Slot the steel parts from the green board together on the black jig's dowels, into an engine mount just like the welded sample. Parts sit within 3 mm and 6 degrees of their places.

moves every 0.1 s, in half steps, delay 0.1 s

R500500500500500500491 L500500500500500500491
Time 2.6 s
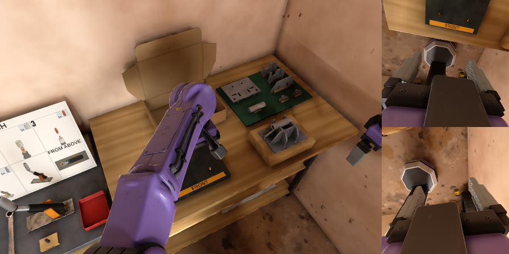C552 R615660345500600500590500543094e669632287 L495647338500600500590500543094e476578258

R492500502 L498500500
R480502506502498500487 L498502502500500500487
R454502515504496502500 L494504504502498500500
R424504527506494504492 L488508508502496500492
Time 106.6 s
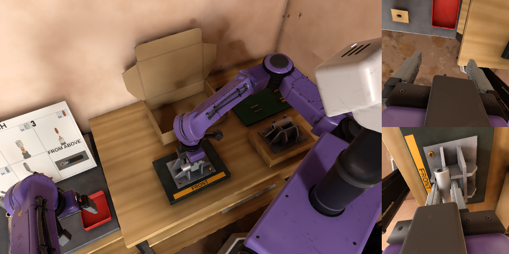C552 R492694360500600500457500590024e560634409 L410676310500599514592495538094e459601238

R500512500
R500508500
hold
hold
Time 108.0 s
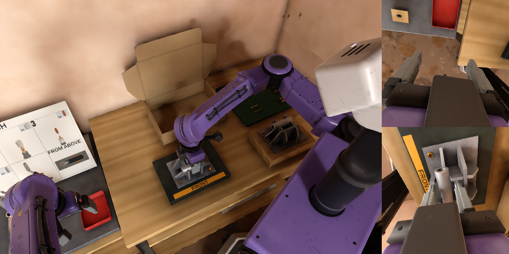C552 R491695360500600500457500590038e559635409 L410676310500599514592495538094e459601238

R504418500e510458498
R512400498500500500517e514448496
R526388496e526436498
R542388495500500500514e536432500
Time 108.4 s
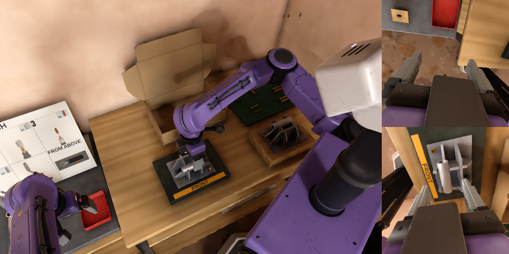C552 R492683360500600500457500590066e561629408 L410676310500599514592495538094e459601238

R556400493e544438503
R560416493500500498514
R552438495
R538458496
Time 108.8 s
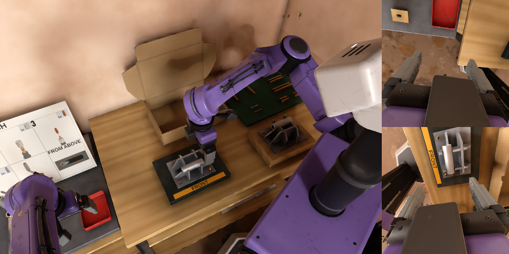C552 R499669359499600500457499590094e567619409 L410676310500599514592495538094e459601238

R522478498
hold
hold
hold
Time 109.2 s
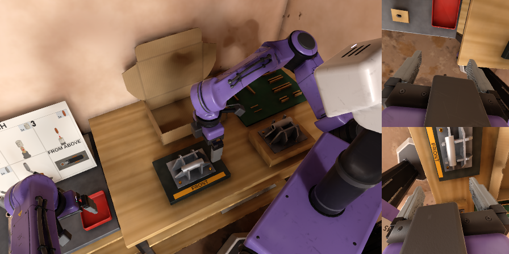C552 R504663358500600500457500590094e571615409 L410676310500599514592495538094e459601238

hold
hold
hold
hold
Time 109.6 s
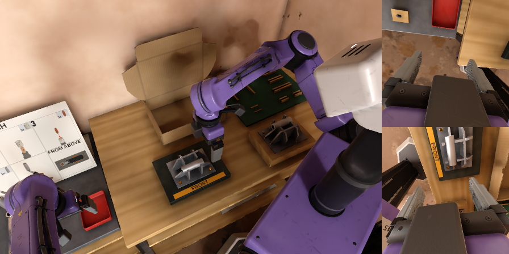C552 R504663358500600500457500590094e571615409 L410676310499599514592495538094e459601238

hold
hold
hold
hold
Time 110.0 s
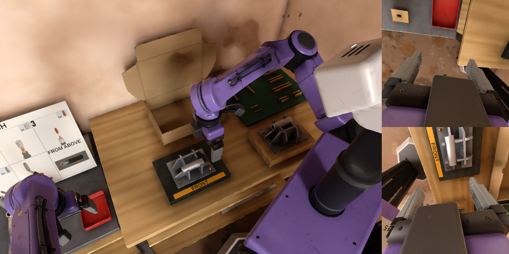C552 R504663358500600500457500590094e571615409 L410676310499599514592495538094e459601238

done
